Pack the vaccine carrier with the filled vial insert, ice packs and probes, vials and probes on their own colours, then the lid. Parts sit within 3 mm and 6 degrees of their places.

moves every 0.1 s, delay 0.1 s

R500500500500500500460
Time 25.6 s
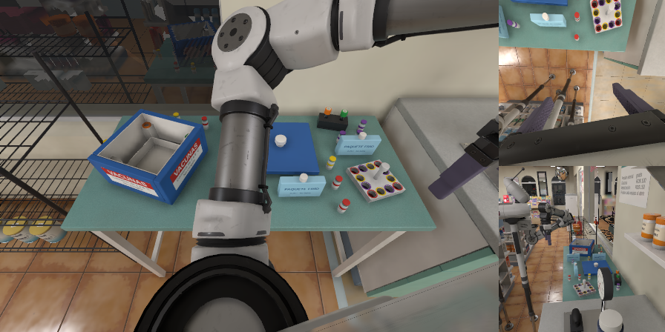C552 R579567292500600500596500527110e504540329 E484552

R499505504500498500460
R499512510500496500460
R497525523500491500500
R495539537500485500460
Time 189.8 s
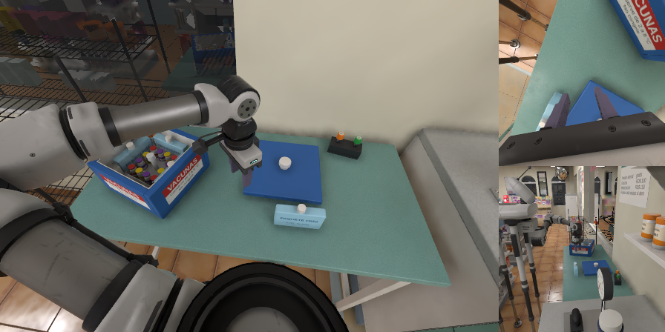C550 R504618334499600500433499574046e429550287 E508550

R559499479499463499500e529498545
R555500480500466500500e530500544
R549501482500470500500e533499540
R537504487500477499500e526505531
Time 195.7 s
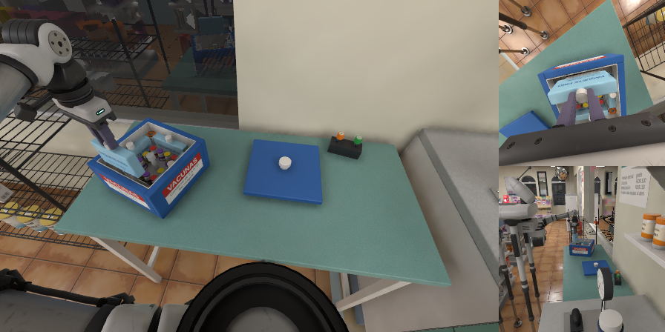C550 R417600347500600500412500547021e418560258 E508550

R500519499
R500522499
R500523498
R499524498
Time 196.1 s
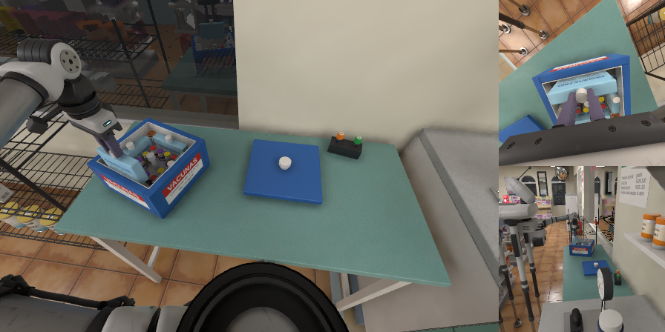C550 R417609346500600500412500547021e417564257 E508550

R499524498
R500524499
R500523499
R500522499
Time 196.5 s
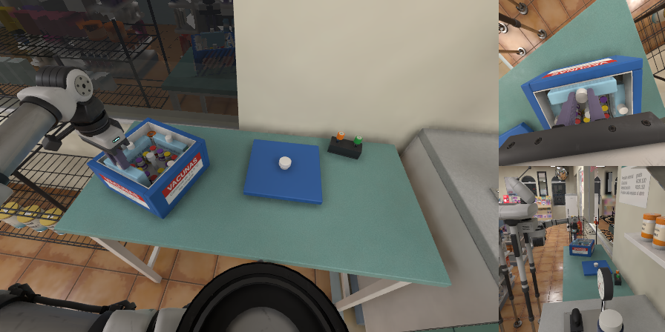C550 R417620346500600500412500547021e416570256 E508550

R500519500
R501513500
R500508500500500500513
R500504500
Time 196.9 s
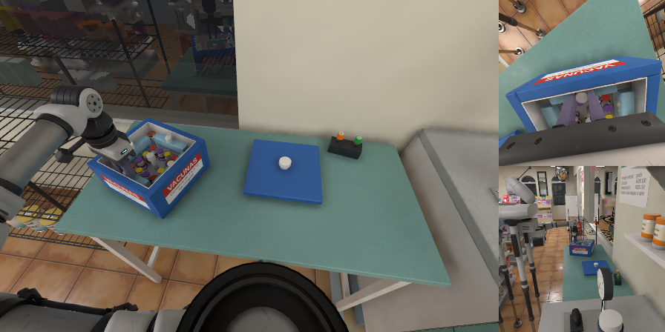C550 R417627346500600500412500547021e415573255 E508550

R500502500
hold
R500500500
hold
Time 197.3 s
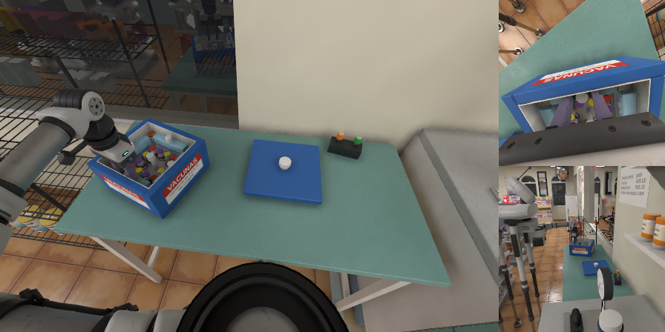C550 R417628346500600500412500547034e415573255 E508550

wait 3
R500493500
R501486500
R505479502500502500500
R511476504500505500500
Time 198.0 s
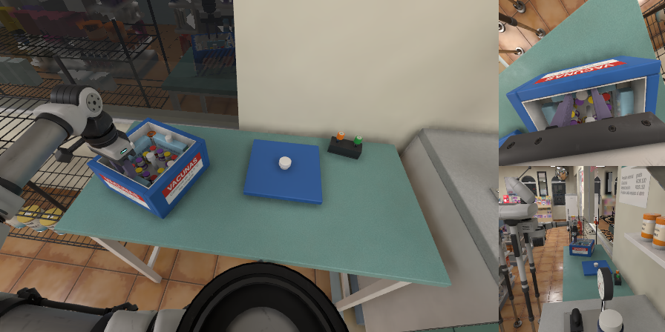C550 R417624346500600500412500547034e416570256 E508550

R524482507500509500500
R536492511500513500500
R548498515500518500500
R555500517500521500500
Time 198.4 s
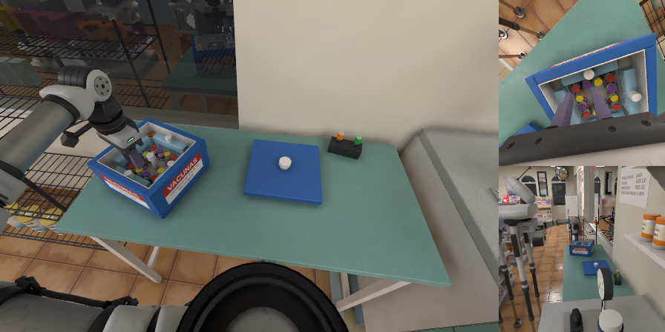C550 R430618350500600500421500561034e417567262 E508550

R558500518501522500500
R558500518501523500500
R559500518501523500500
R559500519501522501500
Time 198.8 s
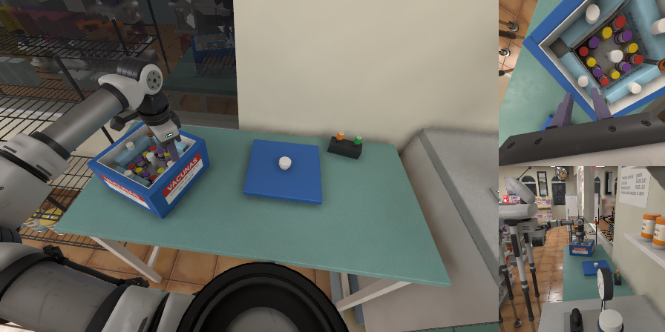C550 R455618358499600501446499584034e420567276 E508550

R559500519501522501500
R558500518501522500500
R558500518501522500500e522503542
R558500518501523501512e525503542
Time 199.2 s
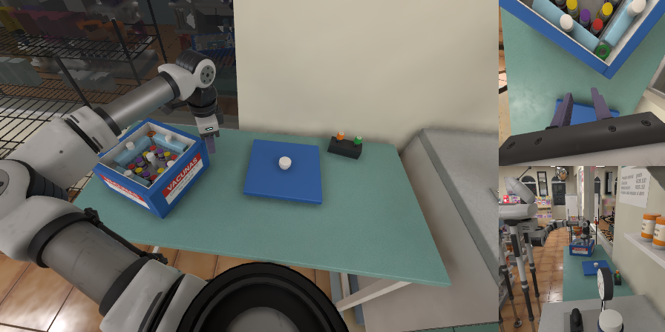C550 R481618366499600502477497597034e429567294 E508550

R559500518501523501500
R559500518501522501500
R559500518501522501500
R558500518501522501500
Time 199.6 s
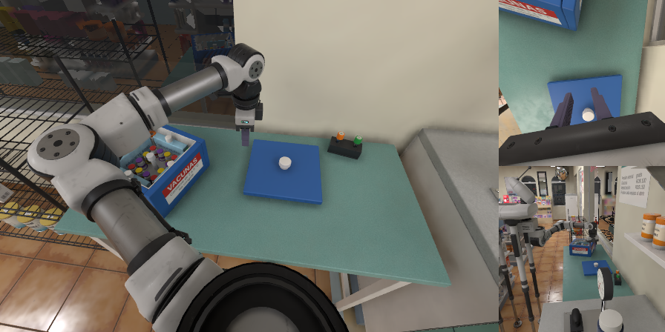C550 R507618374498600504511496599036e443566313 E508550

R558500519501522502500
R559499519501522502500
R559500518501523501500
R558500518501523501500
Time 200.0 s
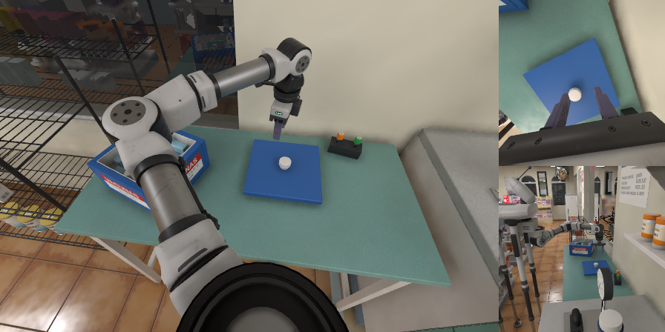C550 R533618382497600506544496590046e464566327 E508550

R558500518501522502500
R559500518501522502500
R559500518501522502500
R557501518501522502500
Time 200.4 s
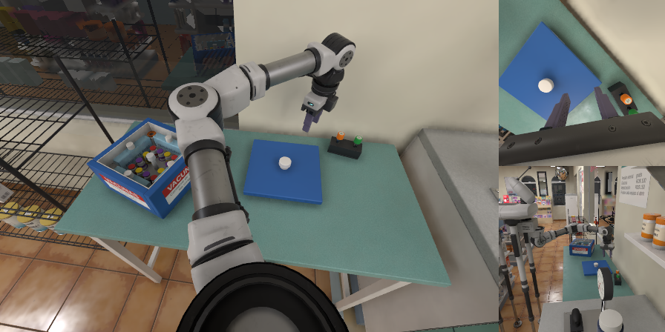C550 R558618390496600507572498570046e489566336 E508550

R552501516501520501500
R546503514501517501500
R534511511500513501500
R521520508500508500500
